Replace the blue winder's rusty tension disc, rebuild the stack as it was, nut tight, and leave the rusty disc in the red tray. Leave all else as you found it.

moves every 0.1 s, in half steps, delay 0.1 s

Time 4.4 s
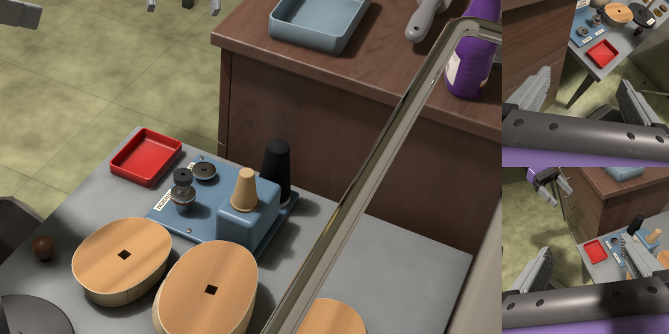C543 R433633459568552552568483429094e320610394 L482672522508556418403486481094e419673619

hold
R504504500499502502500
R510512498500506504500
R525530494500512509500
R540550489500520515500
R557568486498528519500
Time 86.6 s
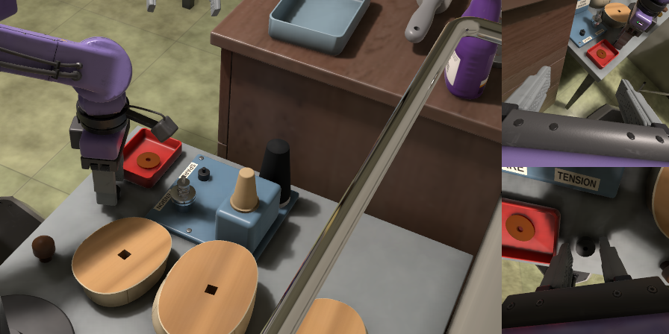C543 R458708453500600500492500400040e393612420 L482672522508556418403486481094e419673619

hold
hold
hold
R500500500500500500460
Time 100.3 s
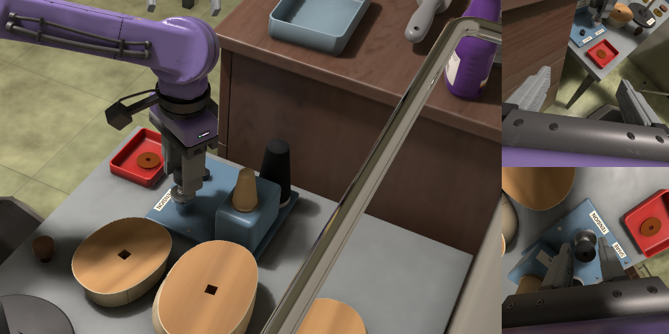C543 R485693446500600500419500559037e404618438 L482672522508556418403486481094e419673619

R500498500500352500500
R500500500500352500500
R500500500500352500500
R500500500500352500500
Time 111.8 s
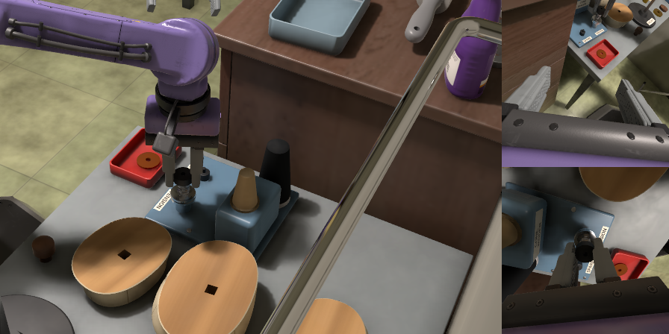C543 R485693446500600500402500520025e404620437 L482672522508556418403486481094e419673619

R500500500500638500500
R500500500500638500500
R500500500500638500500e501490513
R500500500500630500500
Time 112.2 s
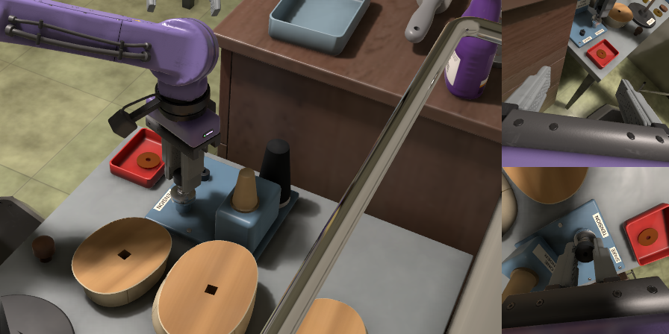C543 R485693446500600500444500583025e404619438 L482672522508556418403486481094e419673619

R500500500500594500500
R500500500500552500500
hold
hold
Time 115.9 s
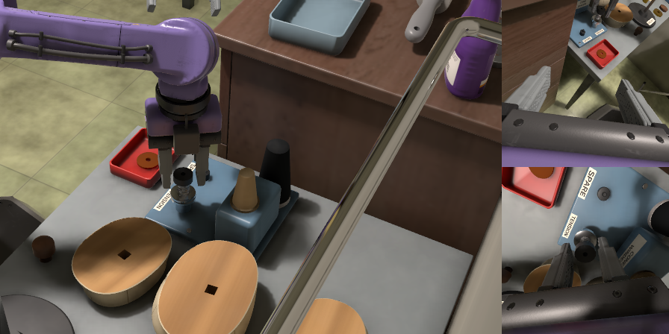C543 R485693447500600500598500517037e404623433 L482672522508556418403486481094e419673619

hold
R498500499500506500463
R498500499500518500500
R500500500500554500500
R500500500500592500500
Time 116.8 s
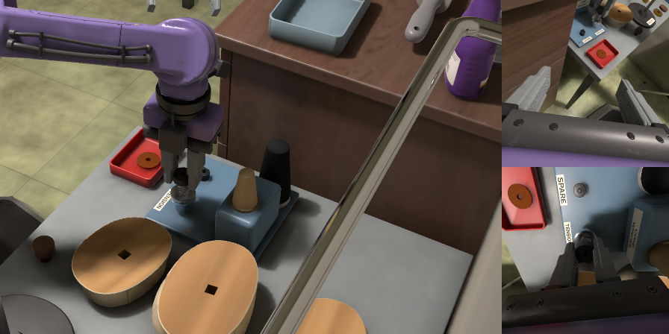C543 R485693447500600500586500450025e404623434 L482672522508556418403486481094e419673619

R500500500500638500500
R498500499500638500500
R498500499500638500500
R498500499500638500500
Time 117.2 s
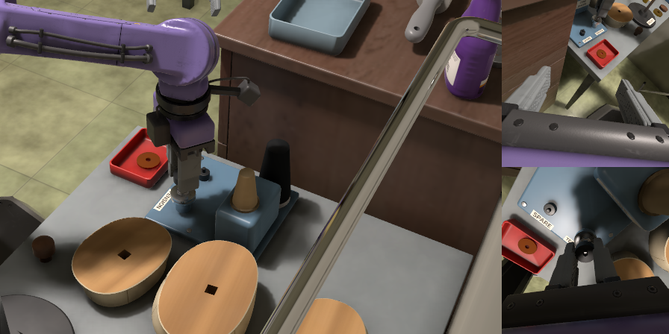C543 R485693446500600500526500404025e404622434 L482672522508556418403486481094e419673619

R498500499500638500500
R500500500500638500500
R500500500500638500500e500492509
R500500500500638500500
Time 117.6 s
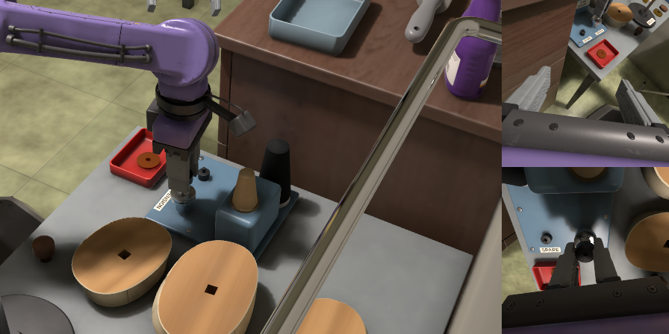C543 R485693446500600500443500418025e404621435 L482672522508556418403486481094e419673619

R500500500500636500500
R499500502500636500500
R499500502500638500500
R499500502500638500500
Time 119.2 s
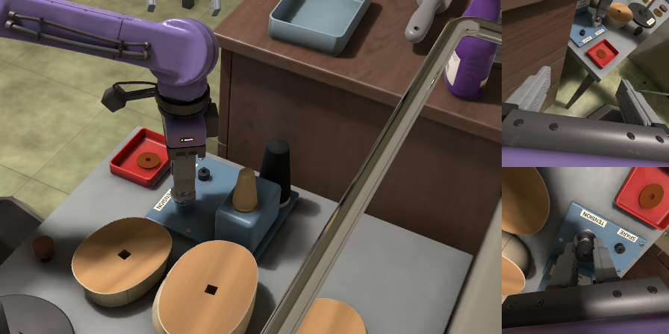C543 R485693446500600500483500598025e404618439 L482672522508556418403486481094e419673619

R500500500500482500500
R500500500500446500500
R500500500502408501500
R500500500502380501500
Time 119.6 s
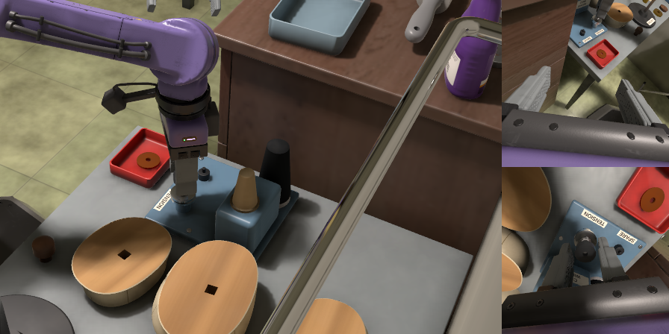C543 R485694446500600500460500592037e404618438 L482672523508556418403486481094e419673619

R500500500500366500500
R500500500500364500500
R499500502500362500500e499502497
R500500500500362500500
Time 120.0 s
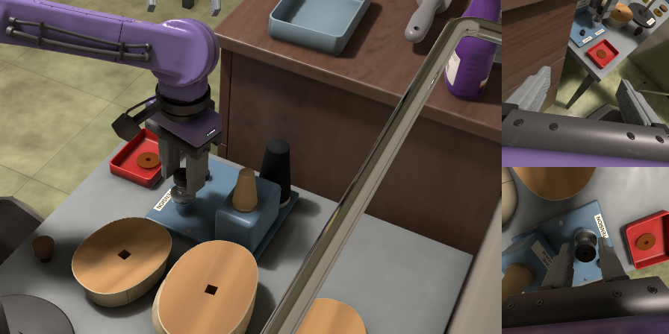C543 R485694446500600500408500539037e404620437 L482672522508556418403486481094e419673619

R500500500500362500500
R500500500500362500500
R500500500500364500500
R498500499500364500500
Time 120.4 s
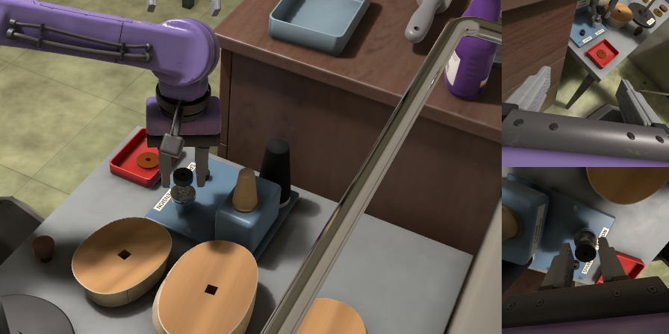C543 R485694447500600500404500473037e404621436 L482672522508556418403486481094e419673619

R500500500501362498500
R500500500501362498500
R500500500500362500500
R500500500500362500500
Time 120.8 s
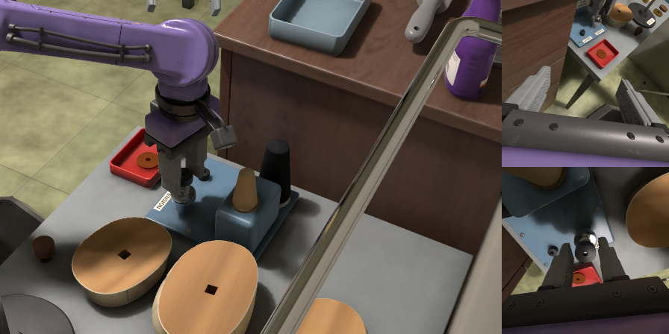C543 R485694447500600500450500413037e404621434 L482672522508556418403486481094e419673619

R500498500500362500500e500502500
R500500500502362501500
R498500499500364500500
R498500499500364500500
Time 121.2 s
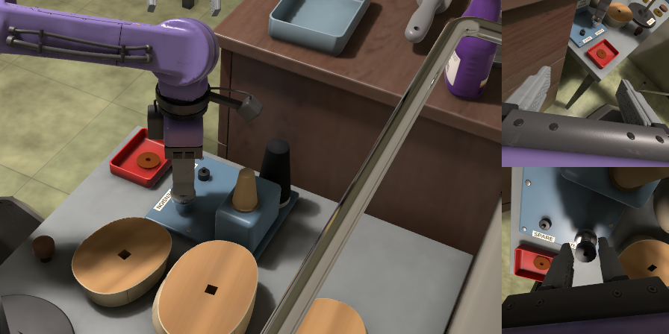C543 R485694447500600500535500406037e404622434 L482672522508556418403486481094e419673619

R500500500500362500500
R500500500500362500500
R500500500500362500500
R500500500500362500500
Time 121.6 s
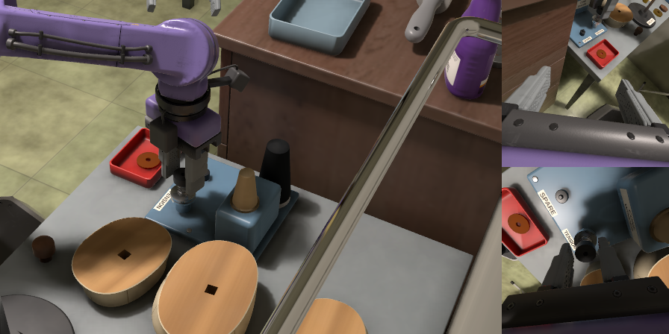C543 R485694447500600500591500457037e404623434 L482672522508556418403486481094e419673619

R500500500500370500500
R500498500502406501500
R500498500502448501500
hold
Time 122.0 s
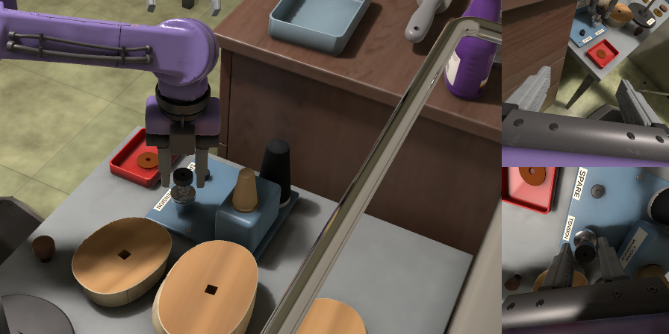C543 R485693447500600500599500513037e404624433 L482672522508556418403486481094e419673619

hold
hold
hold
R500500500500506500463
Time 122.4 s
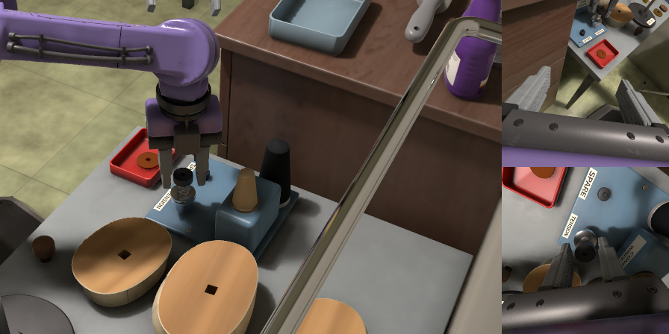C543 R485693447500600500598500517031e404624433 L482672522508556418403486481094e419673619

R500500500498518499500e498492504
R500500500498550499500
R500500500498584499500
R500500500500610500500
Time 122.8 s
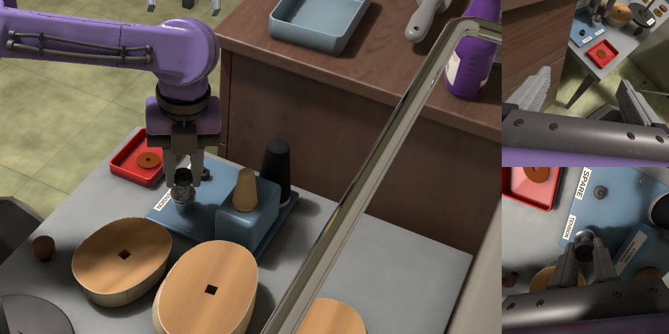C543 R485693447500600500600500496025e404623434 L482672522508556418403486481094e419673619

R500500500500622500500
R500500500500626500500
R500500500498626499500
R500500500498626499500e500492504
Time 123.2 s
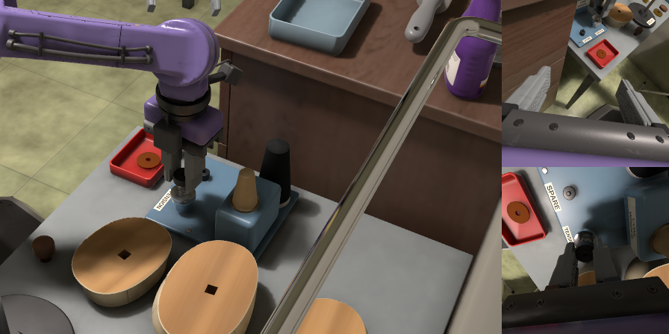C543 R485693447500600500574500433025e404623434 L482672522508556418403486481094e419673619

R498500499500626500500
R498500499500626500500
R498502499500622500500
R498502499500590500500
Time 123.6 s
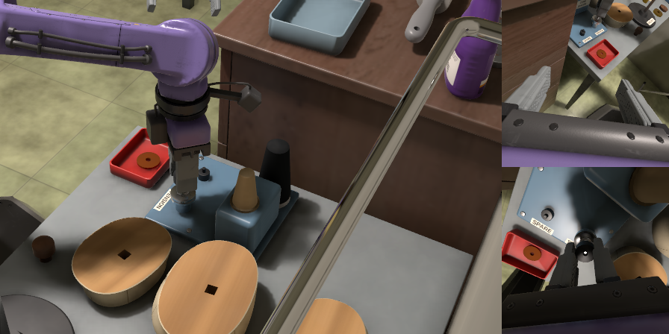C543 R485693446500600500507500400025e404622434 L482672522508556418403486481094e419673619

hold
R500502500499522502500
hold
hold
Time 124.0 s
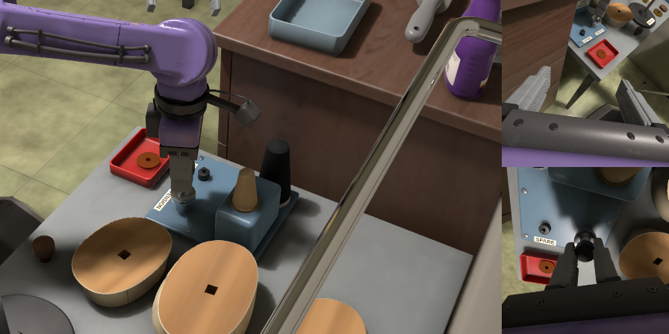C543 R485693446500600500494500400025e404622434 L482672522508556418403486481094e419673619

hold
hold
R500500500500504500535
hold
hold
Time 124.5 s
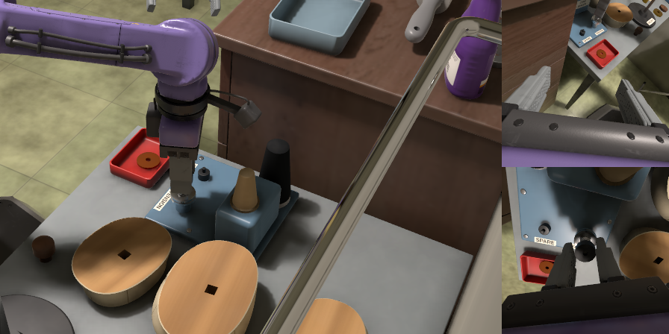C543 R485694446500600500493500400060e404622434 L482672522508556418403486481094e419673619

hold
R500494500
R500484500
R496470500500500496500
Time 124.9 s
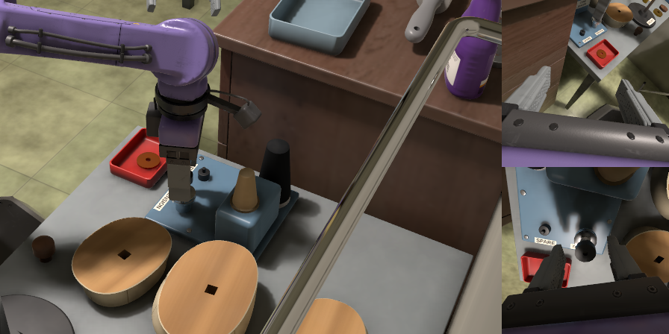C543 R485692447500600500492500400060e404621434 L482672522508556418403486481094e419673619

R491452500499500488500
R481448498498500479500e455430458
R471458500497500468500e436422441
R464474502496500461500
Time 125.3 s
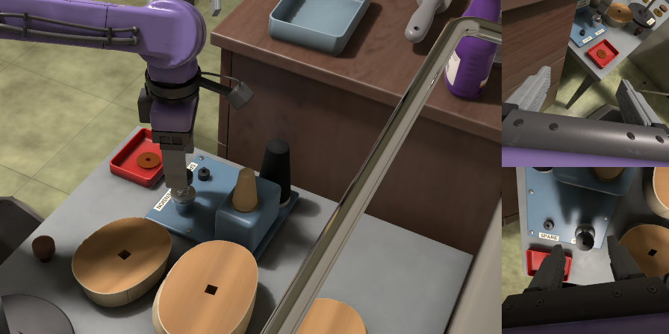C543 R483686446510600499492500400060e398612429 L482672522508556418403486481094e419673619

R459486504496500455500
R458490505496500455500
R457490507496500455500
R457490507496500455500
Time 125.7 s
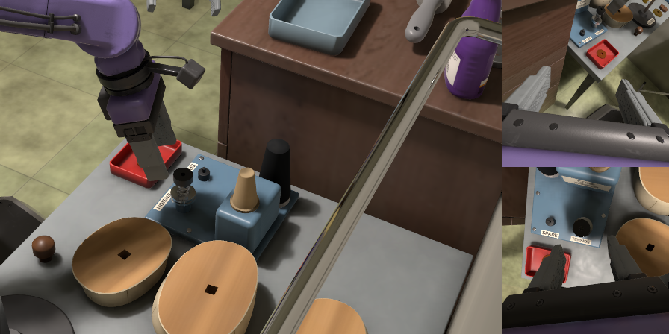C543 R477683447535594496491499400060e385602418 L482672522508556418403486481094e419673619

R458490505496500455500
R458490505498500455500
R456492505498500455500
R456492506498500455500
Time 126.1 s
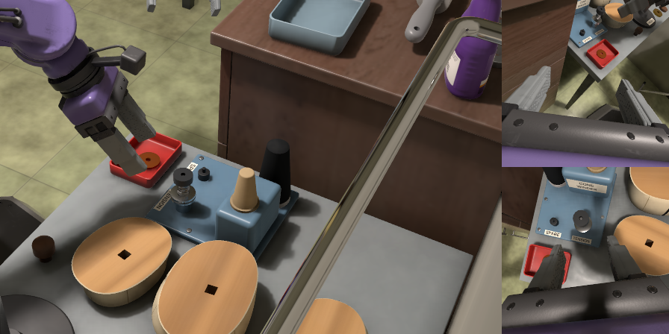C543 R469681447560579494491499400060e375594416 L482672522508556418403486481094e419673619

R454490506496500455500
R460488506497498457500
R467488505497498463500
R478490505499500473500
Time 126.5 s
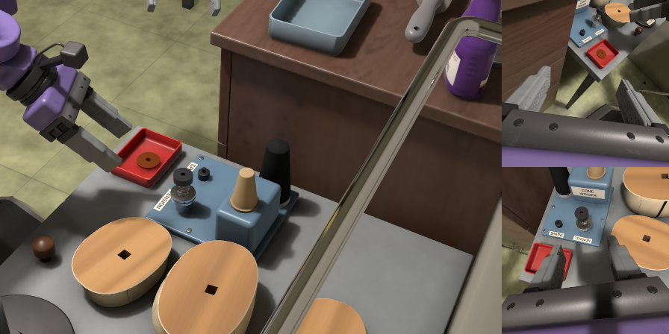C543 R463680448575565494492500400060e368594410 L482672522508556418403486481094e419673619

R488494503
hold
hold
hold
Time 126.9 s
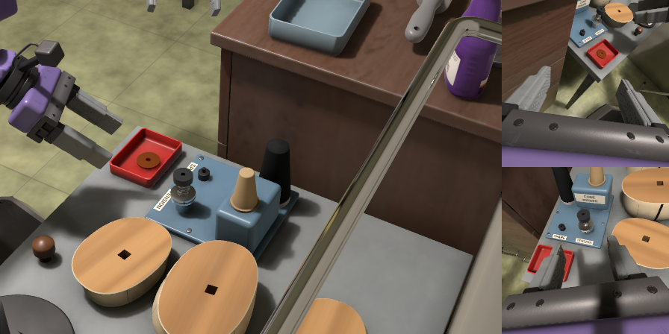C543 R461679449580560493491500400060e367596408 L482672523508556418403486481094e419673619

hold
hold
hold
hold
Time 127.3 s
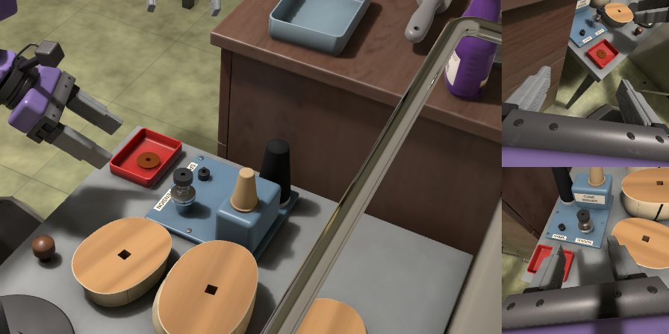C543 R461679448580560493491500400060e367596408 L482672522508556418403486481094e419673619

hold
hold
hold
hold
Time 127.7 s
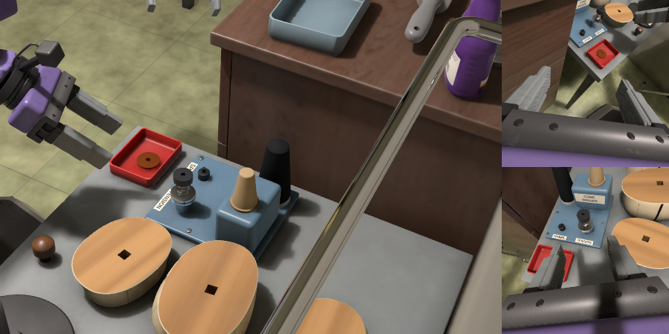C543 R461679448580560493491500400060e367596408 L482672522508556418403486481094e419673619

done
